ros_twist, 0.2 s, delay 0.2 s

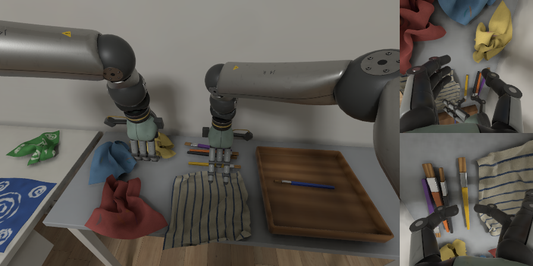R 595 -17 39, -4 0 -100, -100 1 4, 26, tips 0 -23 129, 23 103 129, 0 21 131, -23 101 130. L 552 191 133, 26 1 -97, 97 -2 26, 60, tips 0 40 145, 23 -38 147, 0 -38 147, -23 -38 147. Base. Camera 140 9 551, 75 7 -66, 9 -100 0

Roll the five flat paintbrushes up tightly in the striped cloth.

right_twist: {linear: {x: 0.001, y: 0.008, z: -0.049}, angular: {x: 0.00, y: 0.02, z: 0.00}}
right_gripper: {position: 0.026}
right_thumb: {thumb_x: 0.000, thumb_y: 0.000, thumb_z: 0.000}
right_index: {index_x: 0.000, index_y: 0.000, index_z: 0.000}
right_middle: {middle_x: 0.000, middle_y: 0.000, middle_z: 0.000}
right_ring: {ring_x: 0.000, ring_y: 0.000, ring_z: 0.000}
left_twist: {linear: {x: 0.000, y: 0.000, z: 0.000}, angular: {x: 0.00, y: 0.00, z: 0.00}}
left_gripper: {position: 0.060}
left_thumb: {thumb_x: 0.000, thumb_y: 0.000, thumb_z: 0.000}
left_index: {index_x: 0.000, index_y: 0.000, index_z: 0.000}
left_middle: {middle_x: 0.000, middle_y: 0.000, middle_z: 0.000}
left_ring: {ring_x: 0.000, ring_y: 0.000, ring_z: 0.000}
cmd_vel: {linear: {x: 0.000, y: 0.000}, angular: {z: 0.00}}
